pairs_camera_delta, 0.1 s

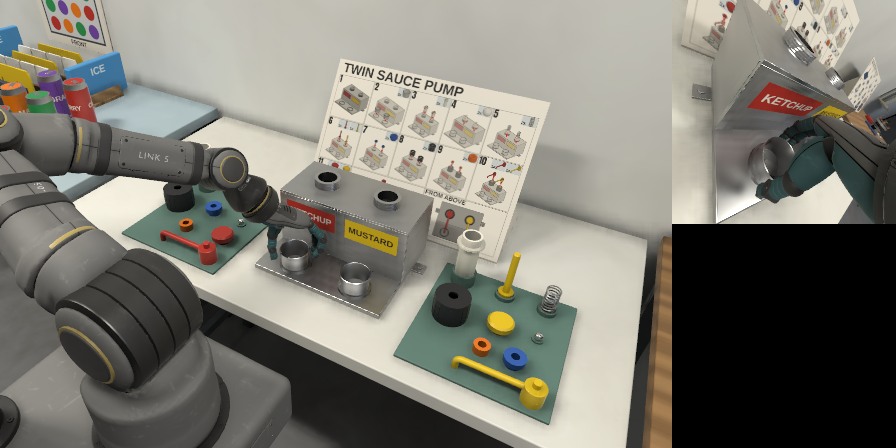R -74 49 900, -2 80 61, 98 -10 16, 60, tips 12 3 105, 21 76 106, 5 76 105. Base. Camera 616, 2 -80 -60

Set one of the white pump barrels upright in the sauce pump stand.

position x=+0 y=-9 z=-8 rotation rx=+0.0 ry=-0.4 rz=-0.3 grip=+1 thumb thumb_x=+0 thumb_y=-1 thumb_z=+0 index index_x=+0 index_y=+1 index_z=+0 middle middle_x=+0 middle_y=+0 middle_z=+0 | base forward=+0 left=+0 turn_left=+0.0
